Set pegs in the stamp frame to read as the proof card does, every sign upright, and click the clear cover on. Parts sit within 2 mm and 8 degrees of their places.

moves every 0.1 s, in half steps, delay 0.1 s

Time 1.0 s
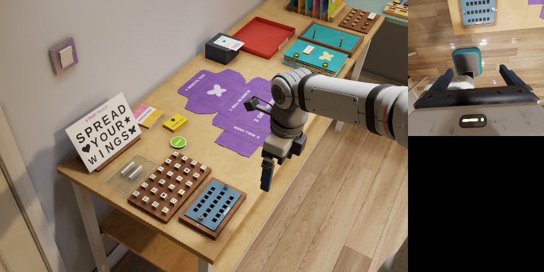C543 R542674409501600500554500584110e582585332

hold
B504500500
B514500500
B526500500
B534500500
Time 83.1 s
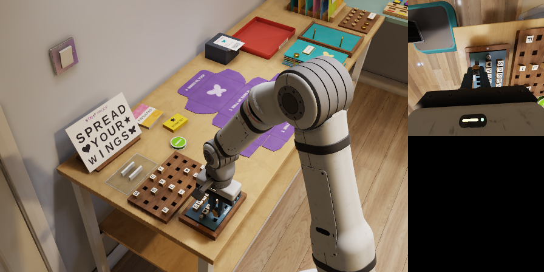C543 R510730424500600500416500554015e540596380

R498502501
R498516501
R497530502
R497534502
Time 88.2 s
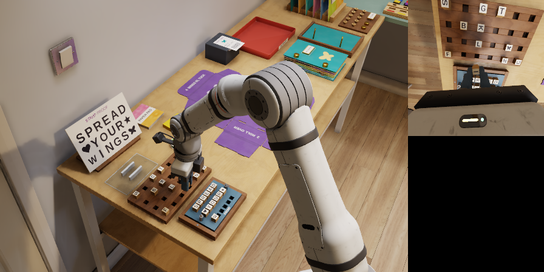C543 R490728445500600500529500596015e529606392

R556496461500404500500
R557500460502404499500
R557500460502404499500
R556500461500406497500
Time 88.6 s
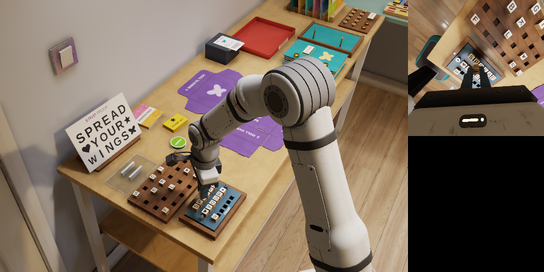C543 R502728436500600500462500593015e536600387

R553502463499412498500
R539512473500434500500
R525516483500458500500
R511514492500480500500
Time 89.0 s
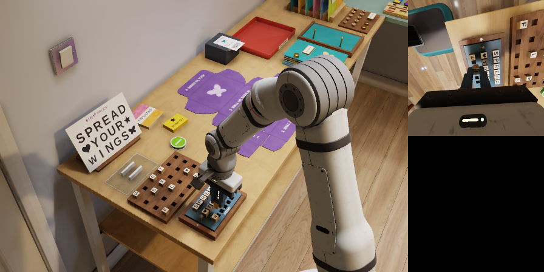C543 R512729430500600500419500559015e541596383

hold
hold
hold
R497514500
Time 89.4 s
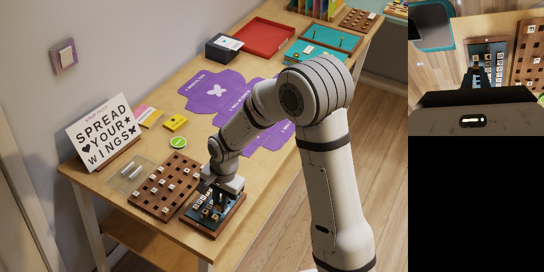C543 R512730429500600500416500555015e541596383

R496528498
R497534500500498500500
R500530500
R502526499
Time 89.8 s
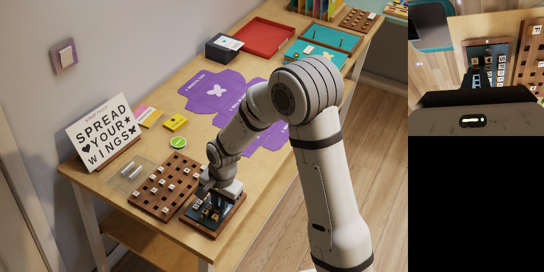C543 R512736429500600500416500554015e539599386

R500520500
R500512500
hold
hold
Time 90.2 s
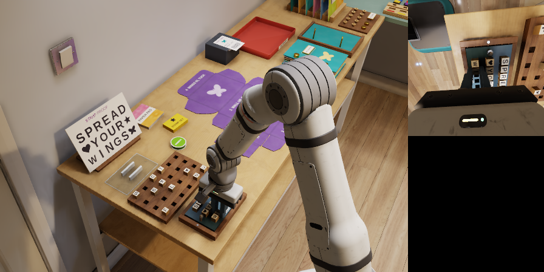C543 R512739429500600500416500554015e537601389

R500502500500500500510
R500502500500500500508
hold
hold
hold
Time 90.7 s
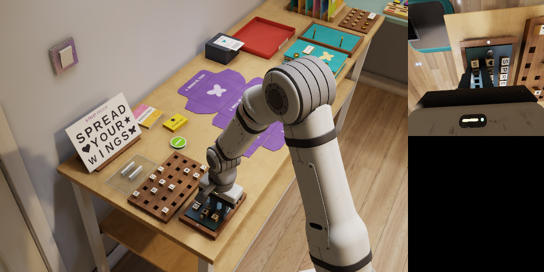C543 R512740429500600500416500554023e537601389

hold
R500488500
R500468500
R497458507500500500504
R493466517
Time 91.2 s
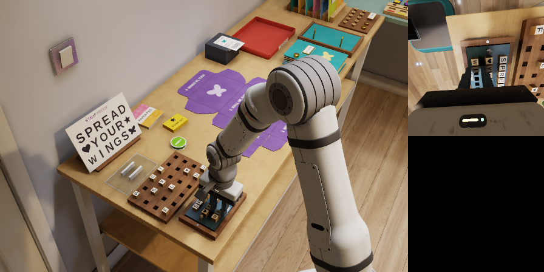C543 R512735429500600500416500554023e538599387

R481482543
R469494571
R461498591
R458500597
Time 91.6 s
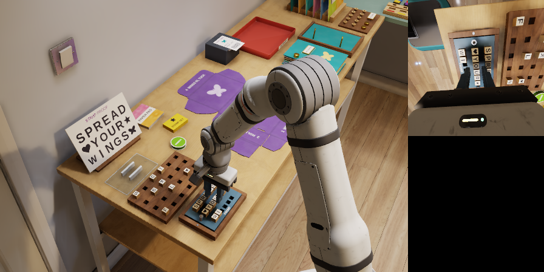C543 R507732440500600500416500554027e538600389

R458504597
R459514595
R464522581
R476528556
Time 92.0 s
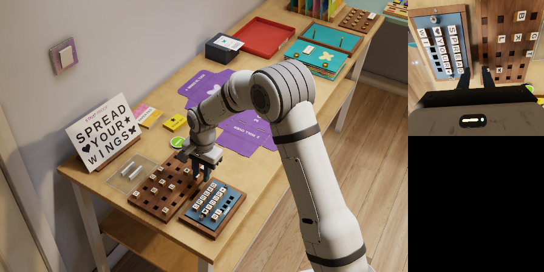C543 R498734460500600499416500554027e533610400

R487524531
hold
hold
hold
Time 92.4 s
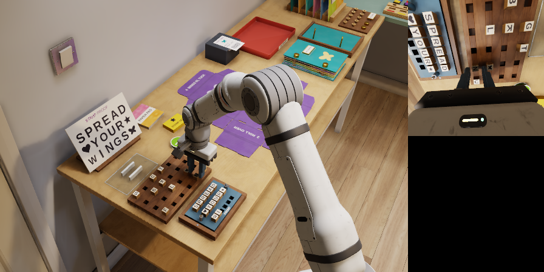C543 R496738466500600500416500554027e530616406

hold
hold
R502514499
R503524500
R503522500
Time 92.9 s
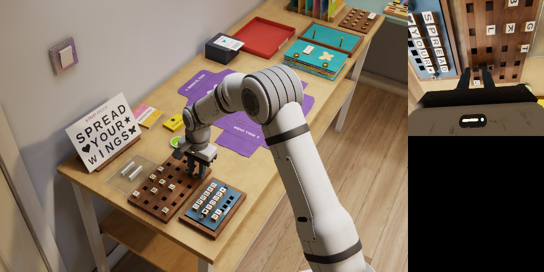C543 R496739465500600500416500554027e530616407

R500512500500500500473
hold
hold
hold
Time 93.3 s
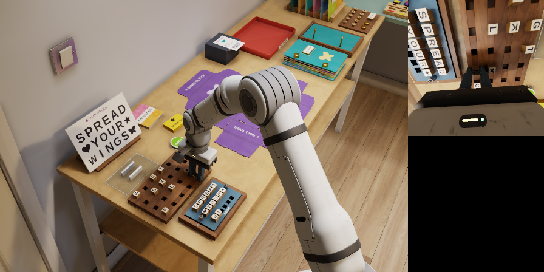C543 R496742465500600500416500554018e529618408

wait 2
R500496500
R500474500
R502452499
R509442484
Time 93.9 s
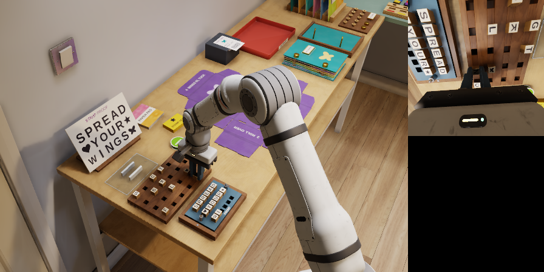C543 R496740466500600500416500554015e530617407

R521446464
R541460430
R560474400
R568488384
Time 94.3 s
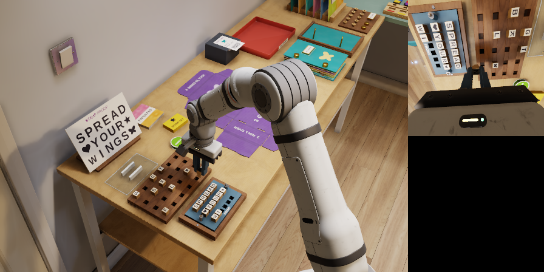C543 R501729458500600500416500554015e535608399

R565498387
R550512414
R531518447
R513514476
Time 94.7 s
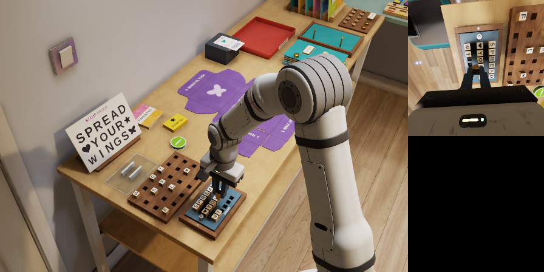C543 R513729436499600500416499554015e542597386

R504506492
hold
R500500500
R498502501
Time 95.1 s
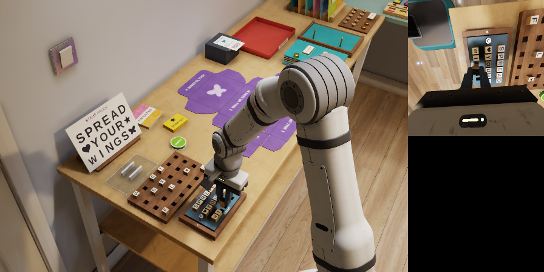C543 R515731433500600500416500554015e543597385

R498514501
R497528502
R498534501
R499530498
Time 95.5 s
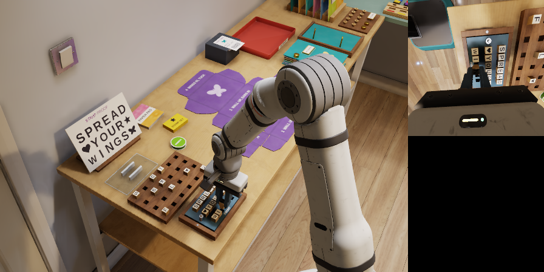C543 R515733433500600500416500554015e541599387

R500524500
R500520500
R500512500
hold
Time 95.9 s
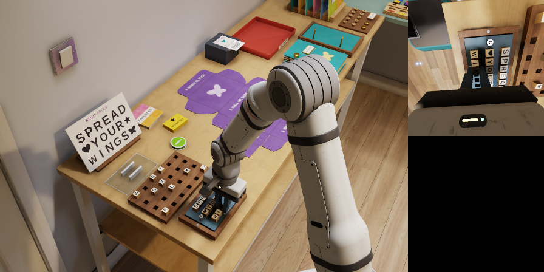C543 R515739433500600500416500554015e539601391

R500500500
hold
R500500500500500500510
R500500500500500500508
hold
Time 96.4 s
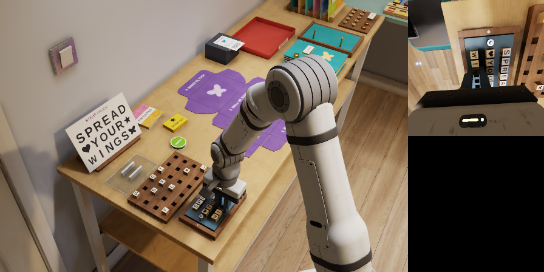C543 R515740433500600500416500554015e539601391

hold
R500496500
R500478500
R498460501500500500504
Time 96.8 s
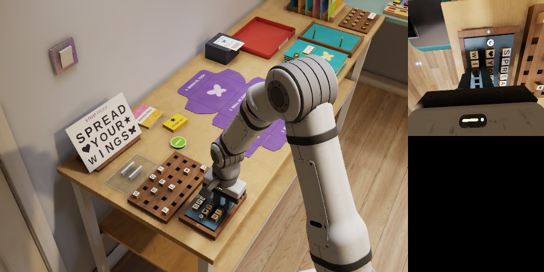C543 R515739433500600500416500554023e539601391

R486460508
R469474519
R437488536
R412496552
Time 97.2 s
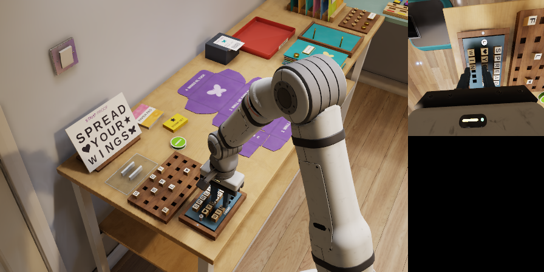C543 R512732435500600500416500554027e540599388

R394500562
R391502564
R390502562
R388502563
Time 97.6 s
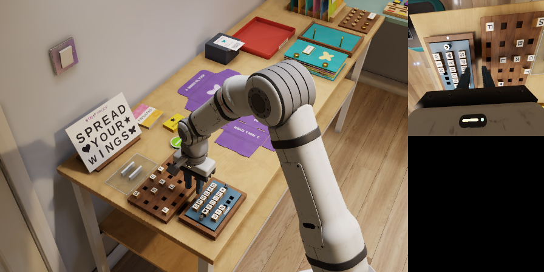C543 R491732447500600499416501554027e529607394

R391508564
R400516560
R425526543
R452530526
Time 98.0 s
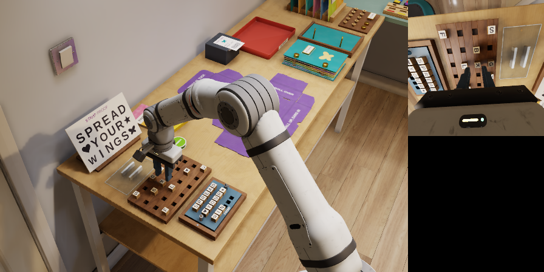C543 R471733458501600499416501554027e517621402

R479520512
hold
hold
hold
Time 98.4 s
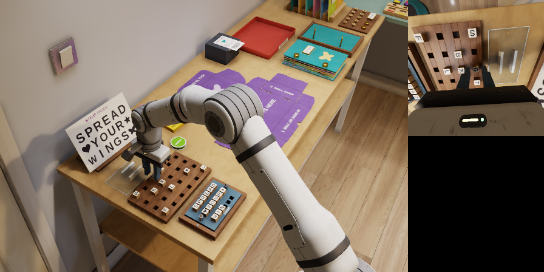C543 R462738463500600500416500554027e513627405

hold
hold
R501510502
R502520503
R501520504
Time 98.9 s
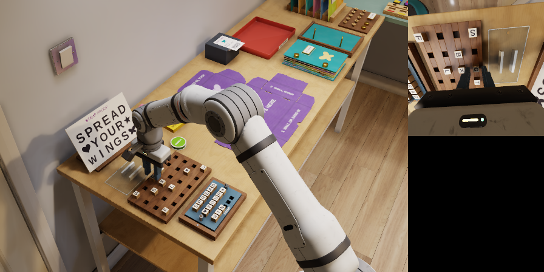C543 R463738463500600500416500554027e513627405

R500510503500500500473
hold
hold
R500500500
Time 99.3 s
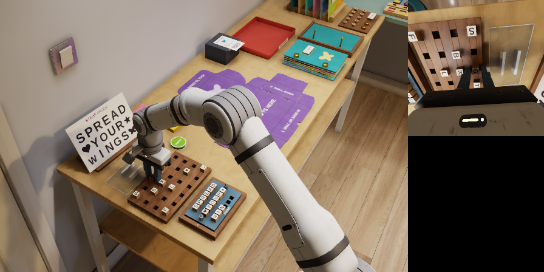C543 R463741464500600500416500554025e512629406

hold
hold
R502496499
R500476500
R502454499
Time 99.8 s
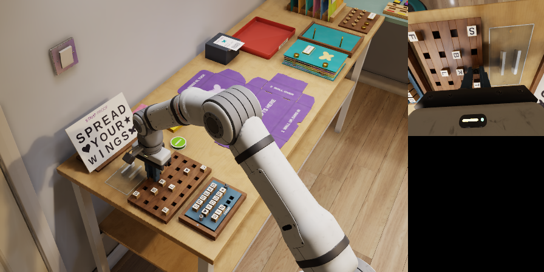C543 R463741464500600500416500554015e512629406

R514442492
R535446483
R566458469
R596474455
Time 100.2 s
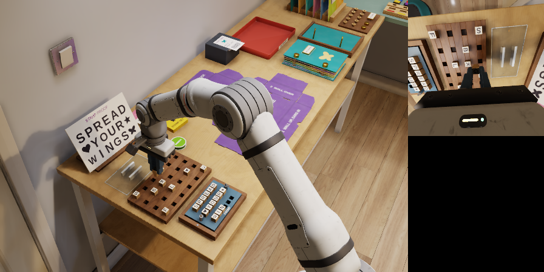C543 R467730462500600500416500554015e516622403

R613488446
R616496443
R616500443
R618500445
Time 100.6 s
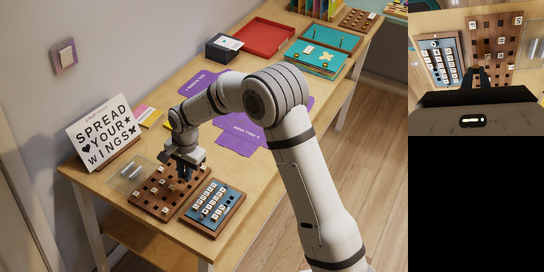C543 R490728450500600500416500554015e529608395

R615500444
R605502448
R579510462
R550516477
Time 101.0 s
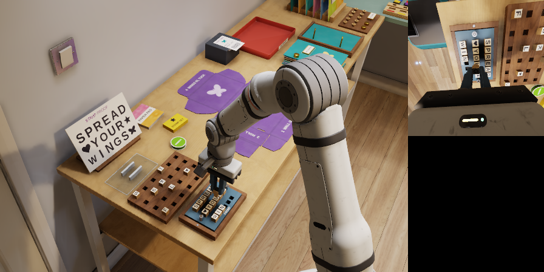C543 R513728439499600500416500554015e541599388

R522514490
R507506495
hold
hold
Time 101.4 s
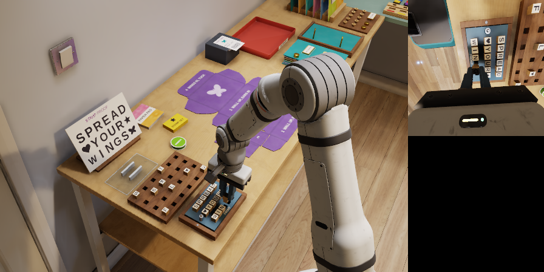C543 R518730437500600500416500554015e544598387

R497516500
R499530498
R499536498
R499530498
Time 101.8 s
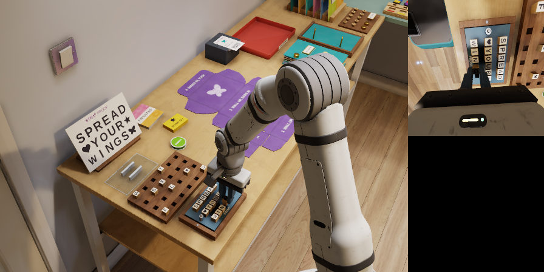C543 R517734437500600499416500554015e542599389

R499524498
R500520500
R500512500
hold
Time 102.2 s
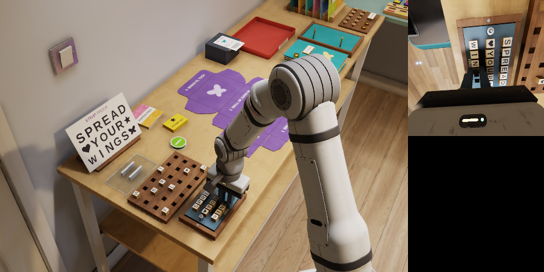C543 R517739437500600499416500554015e540602393

hold
R500504500502500499510
R500504500502500499508
hold
hold
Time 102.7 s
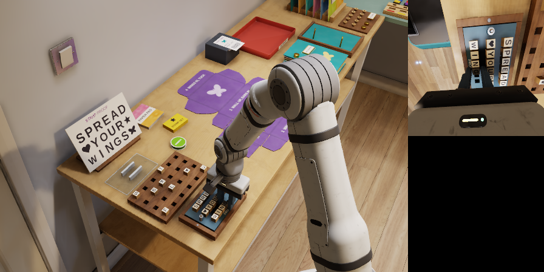C543 R517740437501600500416500554025e540602393

R500486500
R500466500
R494458502501506502504
R480466502498516501500
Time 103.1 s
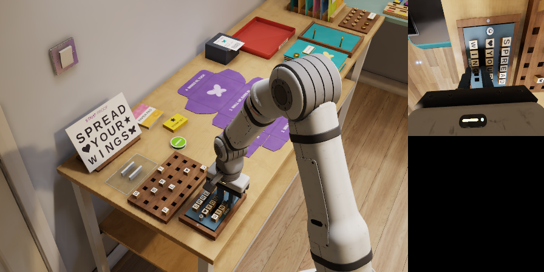C543 R517737437501600500416500554023e541601391

R451480507498532501500
R420492512500554500500
R400500514500570500500
R390502513500576500500
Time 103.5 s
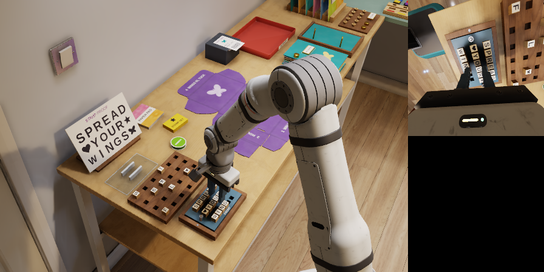C543 R508732438500600500430500572027e538600389

R387500516498578501500
R387500516498580501500
R387500516498580501500
R388500514500578500500
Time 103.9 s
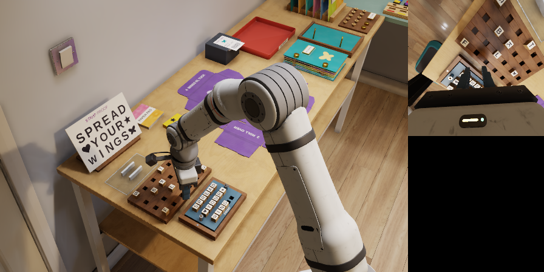C543 R484732441500600500479500598027e526607392

R388504514500578500500
R393510514501576502500
R409520512501564502500
R438526509500544503500
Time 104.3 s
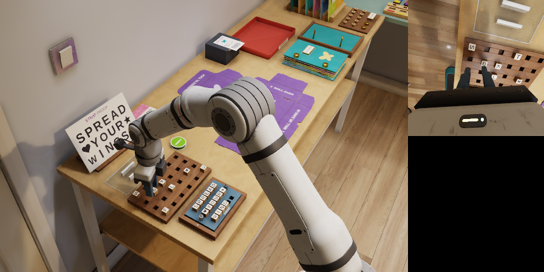C543 R464732444501600500528500596027e513617394

R467524506498526501500
R487512502
hold
hold
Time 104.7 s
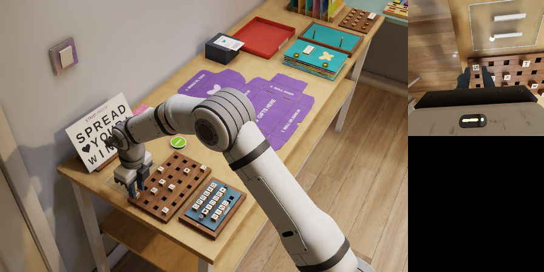C543 R452737446501600499554500584027e507624396

hold
hold
R501514502
R500526503
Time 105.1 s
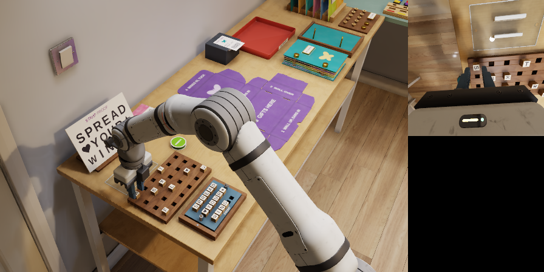C543 R452737446500600500554500584027e507623396

R500524503
R498512501500500500473
hold
R500500500
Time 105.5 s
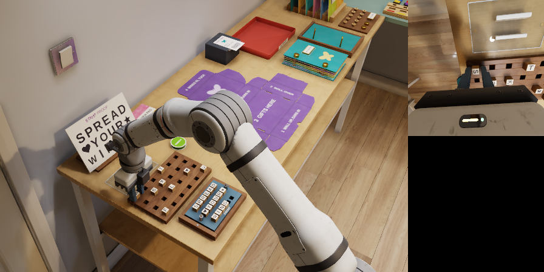C543 R452741446500600499554500584024e506626397

hold
R502496499
R502476499
R503452500
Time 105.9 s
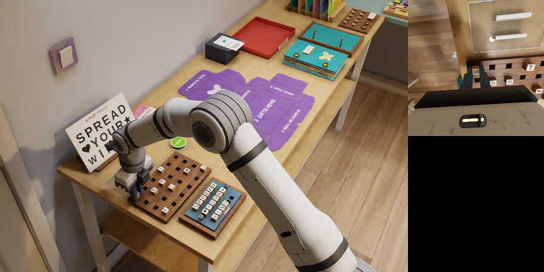C543 R452741446500600499554500584015e506626397

R516440499500490500500
R535446498500478500500
R567462495500456500500
R596476494500438500500
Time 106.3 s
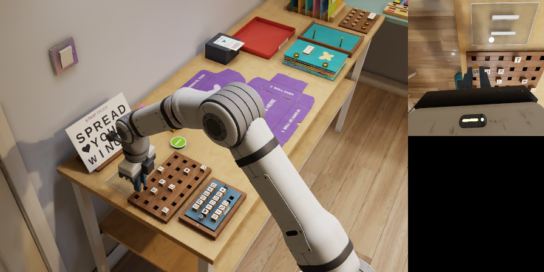C543 R457730446500600500544500590015e511619394

R614488492500426500500
R618496491502422499500
R618500491502422499500
R618500491502422499500
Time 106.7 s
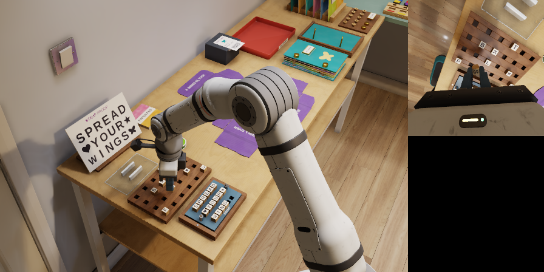C543 R480728444500600500493500600015e524608392

R620498490500420500500
R618498491502420499500
R616500492502422499500
R607504493500428497500
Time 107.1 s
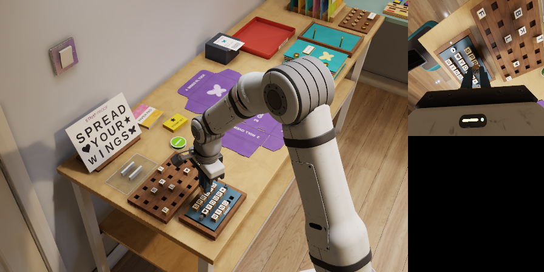C543 R505728442499600500440499580015e537601389

R581510494500446497500
R551518496499466498500
R523514498500482500500
hold
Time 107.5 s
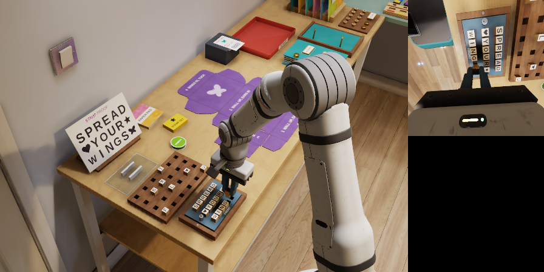C543 R520730441500600500417500555015e544599389

hold
hold
R497514500
R496528498
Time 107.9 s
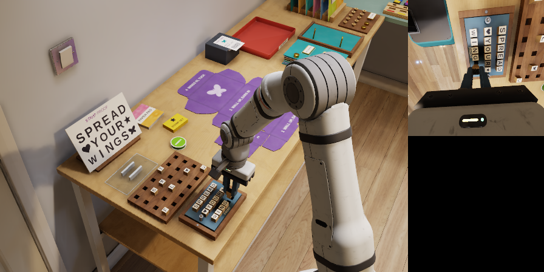C543 R520731441500600500416500554015e545599389

R496534498
R500530500
R502524499
R502520499
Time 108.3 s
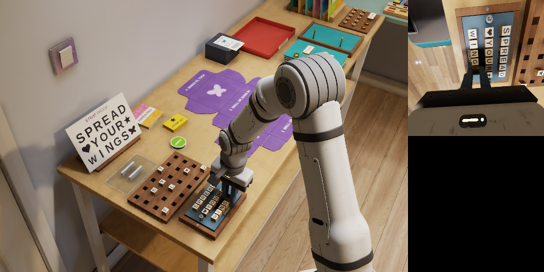C543 R520737441500600500416500554015e543601393

R500512500
hold
hold
R500500500500500500510
R500500500500500500508
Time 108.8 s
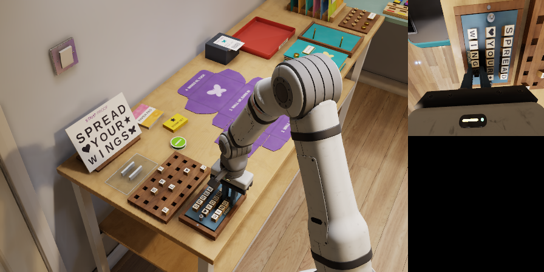C543 R520739441500600500416500554015e542603395

hold
hold
R500496500
R500478500
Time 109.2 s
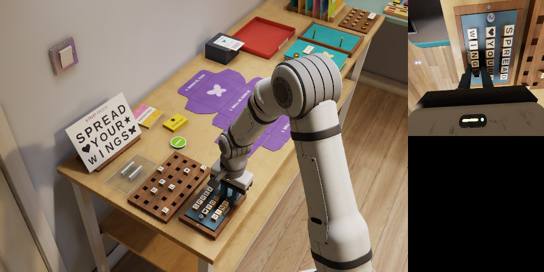C543 R520739441500600500416500554023e542603395

R498462501500500500504
R488462511
R476474524
R452488546
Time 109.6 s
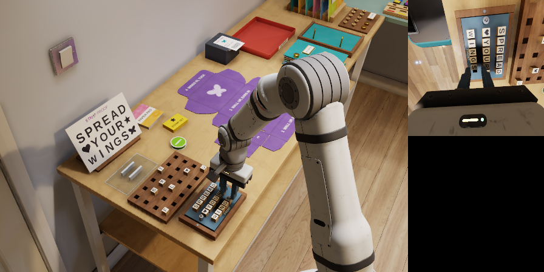C543 R518733442500600500416500554027e543600392

R431496565
R419502576
R416502578
R417508577
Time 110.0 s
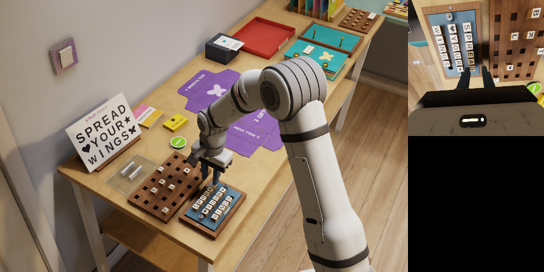C543 R504732456500600500416500554027e537606398

R424516573
R441526556
R462528533
R483518514
